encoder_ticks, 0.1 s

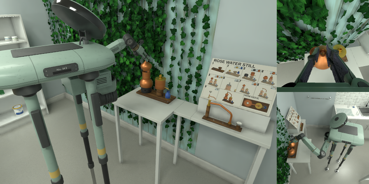R joints -89 99 59 107 92 76 -28, 737 266 347, 72 7 -69, 10 -99 1, 21. Torso joints 594. Base. Camera -147 -845 724, 53 73 -44, 81 -59 -2
1030,3175,2714,3266,3096,2909,1725,21,594,0,0,2048

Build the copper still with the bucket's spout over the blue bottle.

1062,3195,2748,3200,3138,2901,1702,13,594,0,0,2048
